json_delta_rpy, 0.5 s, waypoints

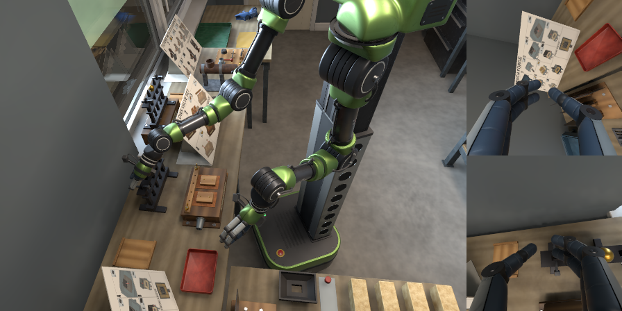R 763 -43 243, 56 -23 -80, -42 -91 -3, 22, tips 0 -20 145, 12 19 147, -12 19 147. L 470 360 337, 78 28 -55, -49 -27 -83, 12, tips 0 15 146, 12 -14 147, -12 -14 147. Base. Camera 514 754 1214, -14 -63 -77, -96 28 -6

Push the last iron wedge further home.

{"right": {"position": {"x": 34.6, "y": -19.1, "z": -36.2}, "rotation": {"roll": 0.9, "pitch": -1.6, "yaw": 0.0}, "thumb": {"thumb_x": 0.0, "thumb_y": 0.0, "thumb_z": 0.4}, "index": {"index_x": 0.0, "index_y": 0.1, "index_z": -0.5}, "middle": {"middle_x": 0.0, "middle_y": -0.4, "middle_z": 0.1}}, "left": {"position": {"x": -0.5, "y": -0.1, "z": 0.3}, "thumb": {"thumb_x": 0.0, "thumb_y": 0.1, "thumb_z": 0.0}, "index": {"index_x": 0.0, "index_y": 0.4, "index_z": -0.4}, "middle": {"middle_x": 0.0, "middle_y": -0.3, "middle_z": 0.0}}}
